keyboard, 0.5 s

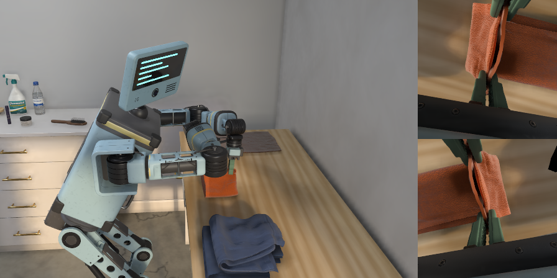R 9 845 1652, 33 94 -7, 10 -11 -99, 7. L 110 847 1665, -7 99 -10, -10 9 99, 7. Base. Camera 1772, 1 38 92, 100 -1 0

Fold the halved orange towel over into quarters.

R> x1 L> x1 B -1 85 0.0
